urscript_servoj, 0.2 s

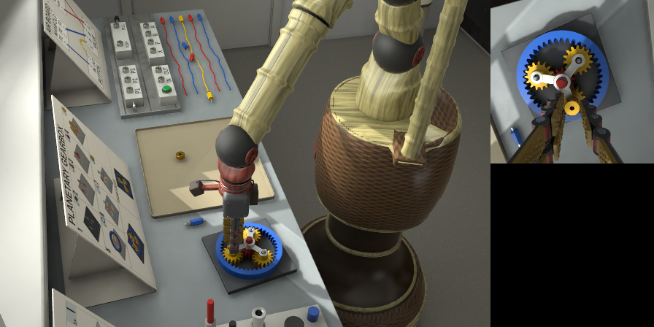R joints -56 20 35 78 0 46 -136, 373 514 75, 0 0 -100, -21 98 0, 23. Torso joints 141. Base. Camera 265 1357 1085, 8 -73 -67, -99 -14 4
servoj([-0.9801, 0.3538, 0.6152, 1.3689, 0.0053, 0.7985, -2.3792])
rq_move(211)
set_torso([0.141])
set_base([0.000, 0.000, 0.0000])

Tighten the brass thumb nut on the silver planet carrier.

servoj([-0.9799, 0.3536, 0.6150, 1.3691, 0.0039, 0.8004, -2.3758])
rq_move(255)
set_base([0.000, 0.000, -0.0001])
